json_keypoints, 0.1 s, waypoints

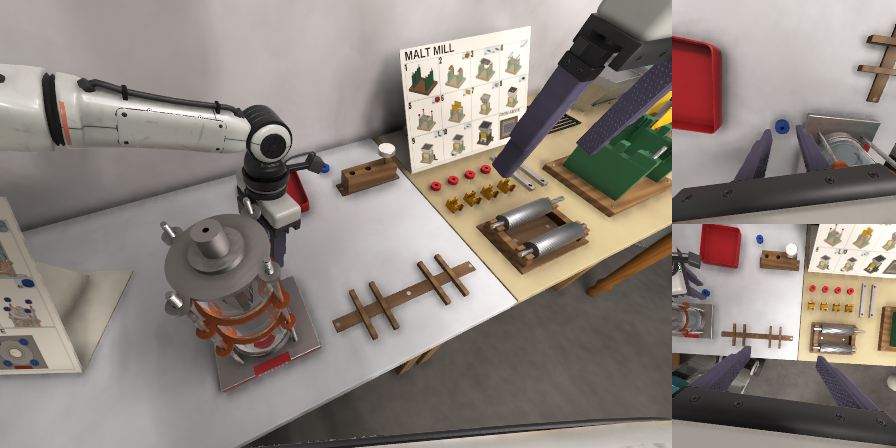R 404 -280 318, 13 4 -99, 26 -96 0, 120. L 462 105 47, -10 14 -98, -82 -57 0, 45. Base. Head -4 51. Camera 146 -5 523, 63 -4 -78, -7 -100 0
{"right": {"points": [387.7, -284.2, 436.4, 385.1, -212.3, 317.7, 422.0, -346.9, 317.4]}, "left": {"points": [474.2, 87.6, 165.6, 435.7, 86.0, 47.5, 488.6, 123.0, 47.4]}, "base": [0.0, 0.0, 0.000], "head": [-0.071, 0.890]}

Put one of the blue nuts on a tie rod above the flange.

{"right": {"points": [387.5, -283.5, 436.8, 384.0, -211.8, 317.9, 422.1, -346.1, 317.8]}, "left": {"points": [475.4, 90.5, 150.6, 436.9, 89.0, 32.5, 489.8, 125.9, 32.4]}, "head": [-0.062, 0.887]}
